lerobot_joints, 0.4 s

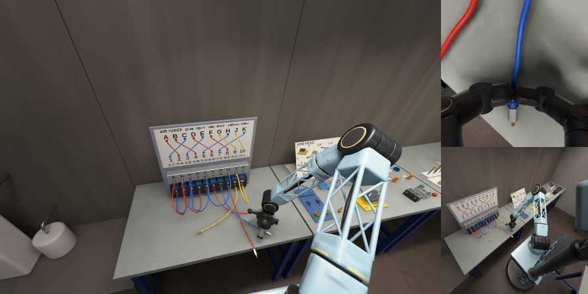R joints 47 60 34 126 -92 29 99, 525 -133 16, 1 1 -100, 82 -58 0, 0, tips 0 -13 159, 30 104 172, 0 8 159, -30 105 172. Torso joints 685. Base. Head -9 36. Camera 27 190 1003, 80 -12 -58, -15 -99 0
{"j1.pos": 47.4, "j2.pos": 59.8, "j3.pos": 34.3, "j4.pos": 125.9, "j5.pos": -91.8, "j6.pos": 28.6, "j7.pos": 98.6, "grip.pos": 0, "thumb_x.pos": 0.0, "thumb_y.pos": -13.3, "thumb_z.pos": 159.2, "index_x.pos": 30.3, "index_y.pos": 103.9, "index_z.pos": 172.2, "middle_x.pos": 0.0, "middle_y.pos": 7.9, "middle_z.pos": 158.9, "ring_x.pos": -30.3, "ring_y.pos": 104.7, "ring_z.pos": 171.7, "t1.pos": 685.4, "forward.pos": 0.0, "left.pos": 0.0, "turn_left.pos": 0.0, "pan.pos": -8.6, "tilt.pos": 35.6}

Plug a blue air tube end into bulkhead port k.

{"j1.pos": 48.7, "j2.pos": 57.5, "j3.pos": 36.3, "j4.pos": 126.3, "j5.pos": -84.6, "j6.pos": 29.6, "j7.pos": 92.7, "grip.pos": 0, "thumb_x.pos": 0.0, "thumb_y.pos": 5.3, "thumb_z.pos": 145.6, "index_x.pos": 30.3, "index_y.pos": 95.4, "index_z.pos": 176.3, "middle_x.pos": 0.0, "middle_y.pos": -17.2, "middle_z.pos": 141.5, "ring_x.pos": -30.3, "ring_y.pos": 98.7, "ring_z.pos": 174.7, "t1.pos": 685.5, "forward.pos": -0.1, "left.pos": 0.0, "turn_left.pos": 0.0, "pan.pos": -8.8, "tilt.pos": 35.6}
